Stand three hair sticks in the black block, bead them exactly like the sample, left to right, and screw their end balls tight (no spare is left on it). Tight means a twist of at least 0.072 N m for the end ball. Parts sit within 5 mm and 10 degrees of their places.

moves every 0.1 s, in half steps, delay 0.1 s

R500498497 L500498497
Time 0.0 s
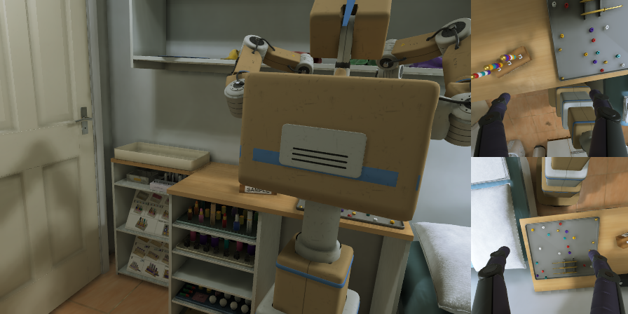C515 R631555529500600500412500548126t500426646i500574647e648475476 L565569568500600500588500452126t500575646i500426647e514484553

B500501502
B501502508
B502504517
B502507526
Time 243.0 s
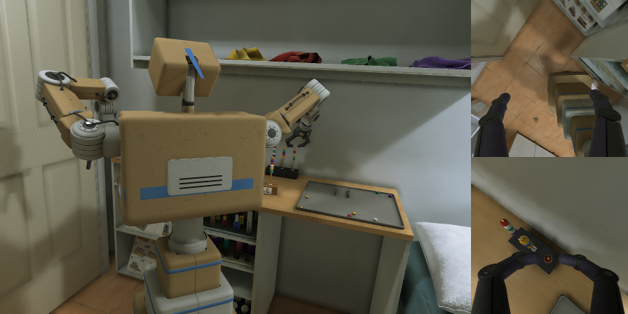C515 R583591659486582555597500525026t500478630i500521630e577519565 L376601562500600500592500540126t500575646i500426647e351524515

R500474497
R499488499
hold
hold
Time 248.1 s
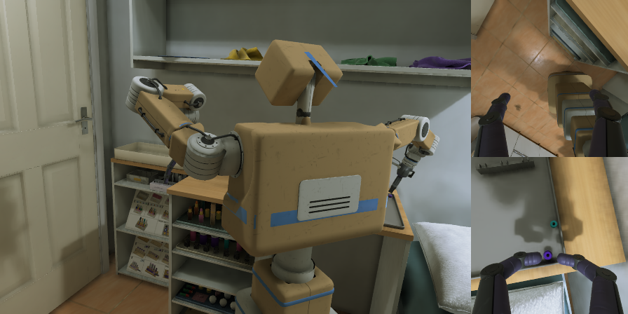C515 R686627597471594518554500584022t500481630i500519630e666544540 L458601531500600500592500540126t500575646i500426647e434524484

R496508490
R496514490
R495518491
R498516494
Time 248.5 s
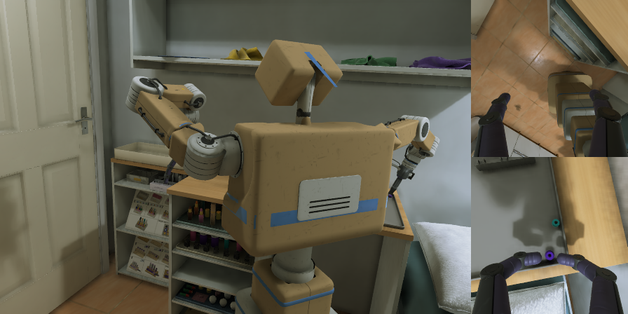C515 R686630596471594518554500584022t500481630i500519630e666545541 L458601531500600500592500540126t500575646i500426647e434524484

R499512496
R498506494
R498502494
R495500494
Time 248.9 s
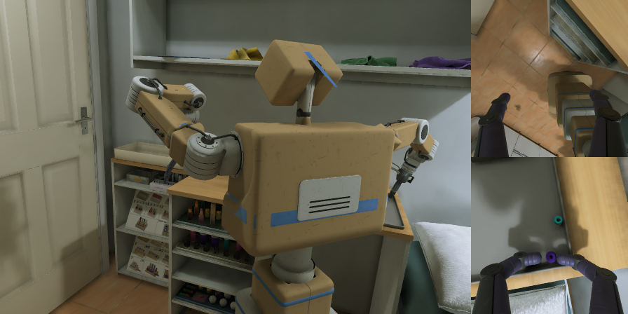C515 R686633596471594519554500584022t500481630i500519630e666547541 L458601531500600500592500540126t500575646i500426647e434524484

hold
R496500496
hold
R498500494499500501500t500506500i500496501
hold
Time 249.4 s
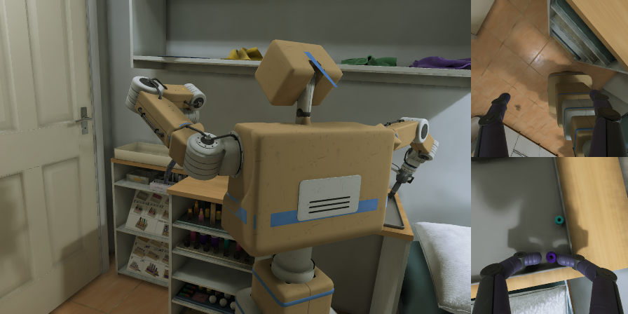C515 R685633596472594519554499584021t500481630i500518630e666546541 L458601531500600500592500540126t500575646i500426647e434524484

hold
Rt500503500i500496501
Rt500499500i500499500
Rt500500498i500496498
Rt500501498
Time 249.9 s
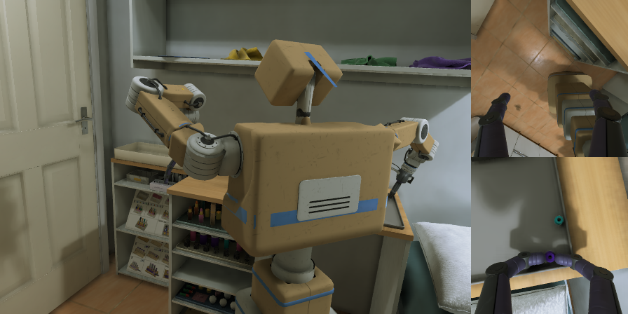C515 R686633596471594519554499584013t500485630i500515630e666547541 L458601531500600500592500540126t500575646i500426647e434524484

Rt500503498i500495498
hold
Rt500502500
hold
R498498494
